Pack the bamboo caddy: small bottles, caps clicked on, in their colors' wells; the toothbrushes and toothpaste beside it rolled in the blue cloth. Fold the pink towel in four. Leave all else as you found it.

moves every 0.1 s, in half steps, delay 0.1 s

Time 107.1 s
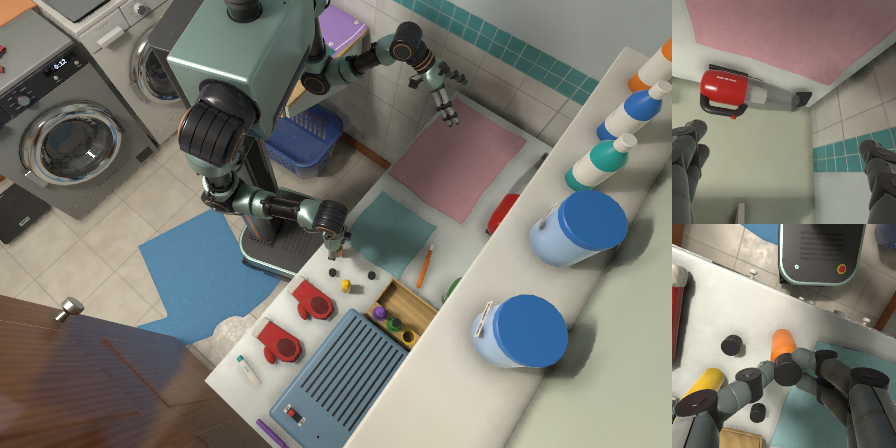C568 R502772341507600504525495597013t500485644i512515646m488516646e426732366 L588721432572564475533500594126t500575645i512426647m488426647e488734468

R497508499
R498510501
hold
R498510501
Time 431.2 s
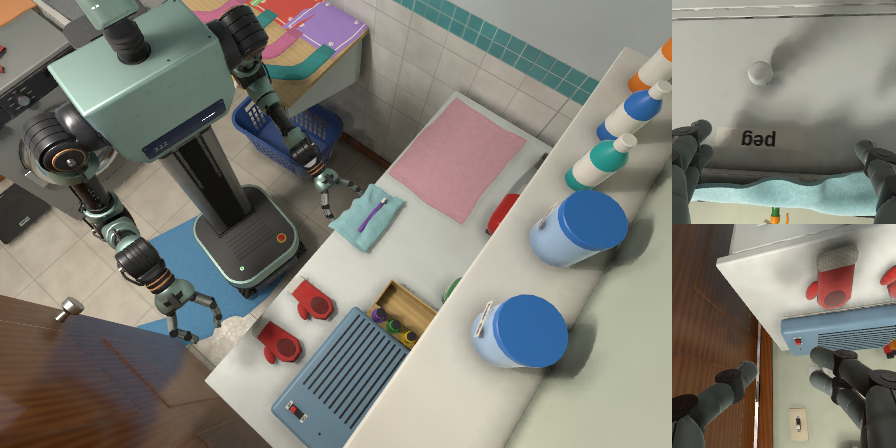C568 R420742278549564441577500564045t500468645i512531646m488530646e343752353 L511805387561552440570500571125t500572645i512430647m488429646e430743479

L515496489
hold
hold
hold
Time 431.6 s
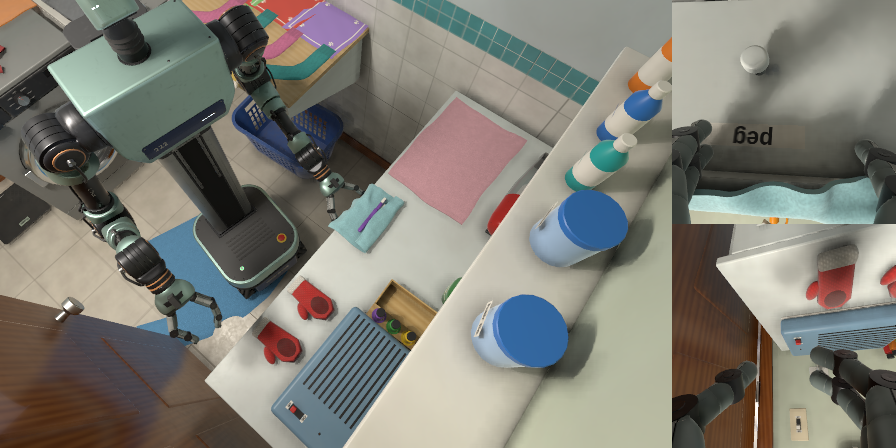C568 R420742278549564441577500564045t500468645i512531646m488530646e343752353 L515805384561552440570500571125t500572645i512430647m488429646e433744477

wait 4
L499496502
L499492502
L499490502498500499500
L498488499
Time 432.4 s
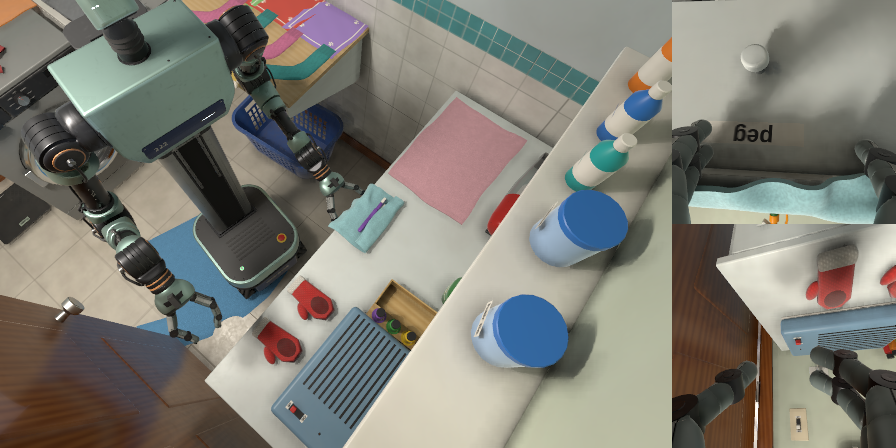C568 R420742278549564441577500564045t500468645i512531646m488530646e343752353 L514804384561552440570500571125t500572645i512430647m488429646e433744477

L497488500
L496488505
L495490506500498500500
L493490505
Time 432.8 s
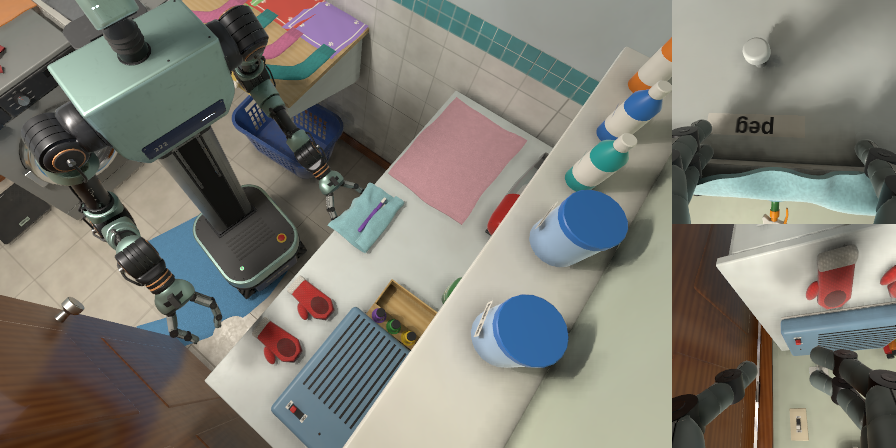C568 R420742278549564441577500564045t500468645i512531646m488530646e343752353 L514802385561551440570500571125t500572645i512430647m488429646e433744478

L493488505500498500500
L495488503500496500500
L495488503
L495488503
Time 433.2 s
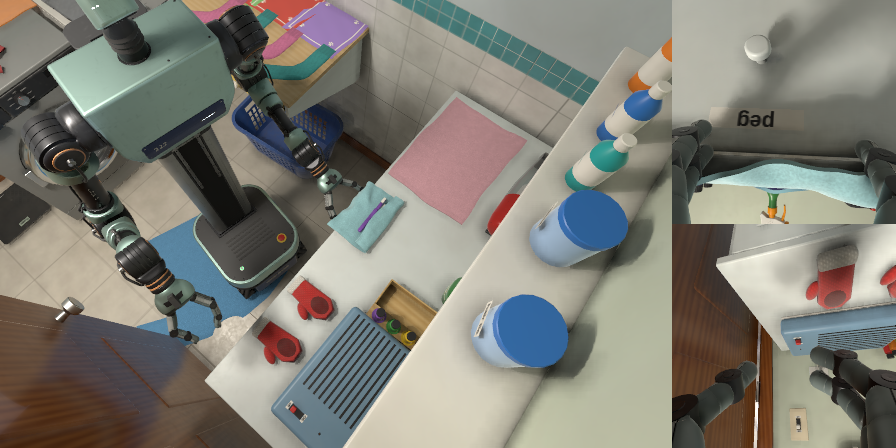C568 R420742278549564441577500564045t500468645i512531646m488530646e343752353 L513800385563551441568500573125t500572645i512430647m488429646e431743479

L497488503500498500500
L499488502
L499486502500498500500
L497486503500496500500
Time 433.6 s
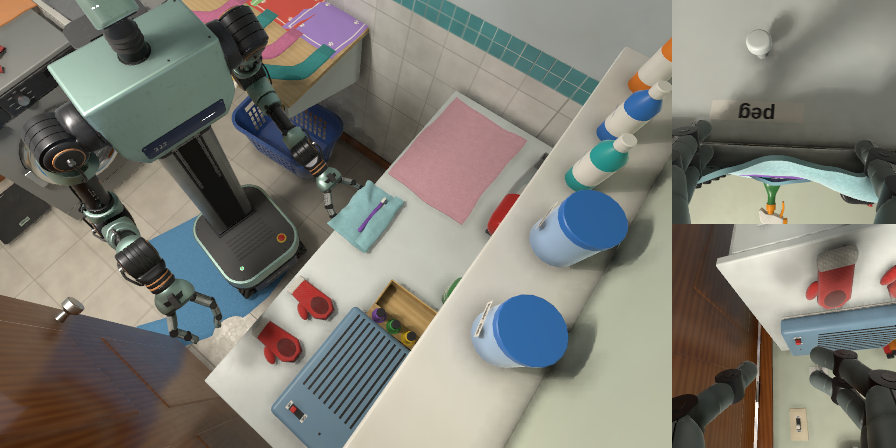C568 R420742278549564441577500564045t500468645i512531646m488530646e343752353 L513798386563551442568500574125t500572645i512430647m488429646e430742479

L499488502
L498488499
L500486500
L500486500
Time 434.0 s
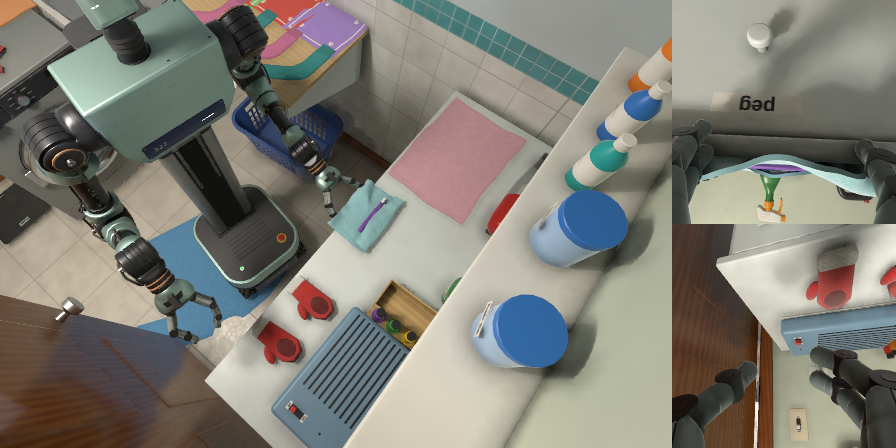C568 R420742278549564441577500564045t500468645i512531646m488530646e343752353 L512795386564551443566500575125t500572645i512430647m488429646e429742479

L500488500
L500488500
L500488500
L500486500500498500500
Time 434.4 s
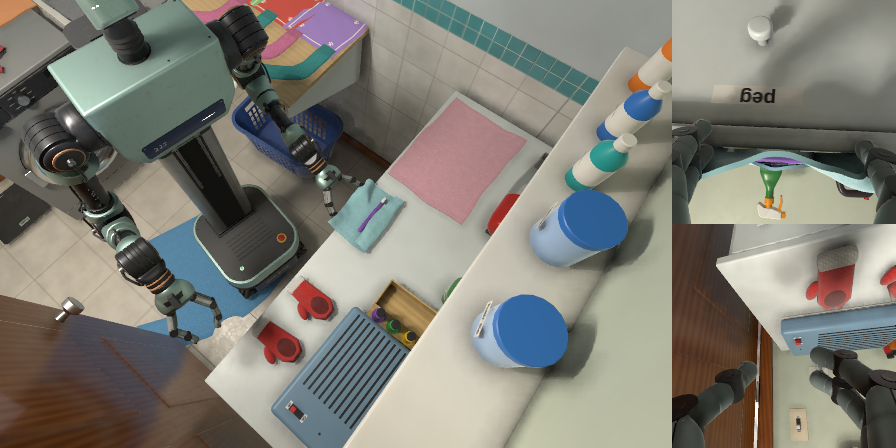C568 R420742278549564441577500564045t500468645i512531646m488530646e343752353 L513793385564551443566500575125t500572645i512430647m488429646e429742480

L501486498
L501488498
L504488498498498499500
L504488498
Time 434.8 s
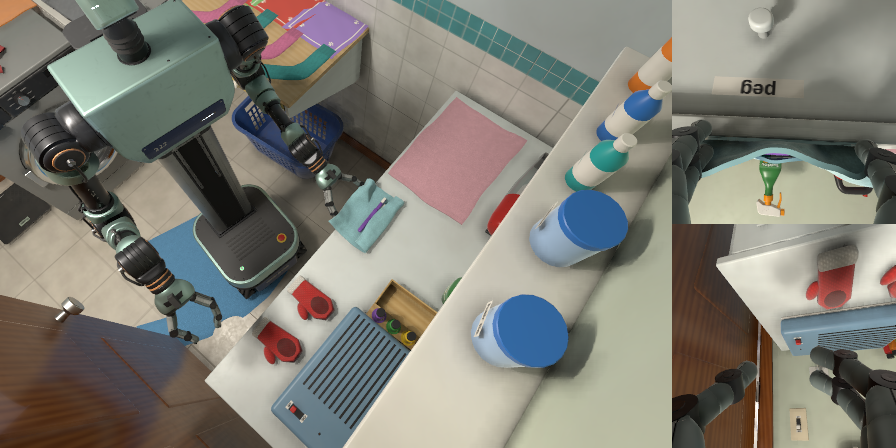C568 R420742278549564441577500564045t500468645i512531646m488530646e343752353 L513790385565551444566500576125t500572645i512430647m488429646e429742480

L503488497500498500500
L503488497
L503488497
L504490498500498500500
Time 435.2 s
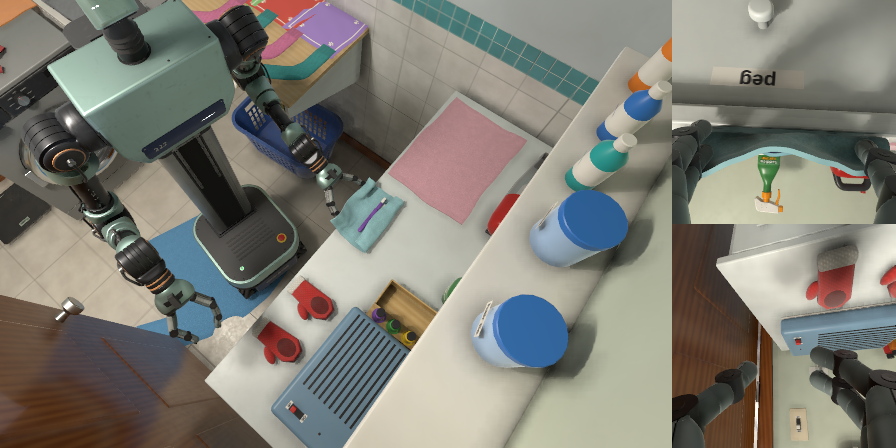C568 R420742278549564441577500564045t500468645i512531646m488530646e343752353 L514788384566551445565500576125t500572645i512430647m488429646e429742479

L504490498
L503492497
hold
hold
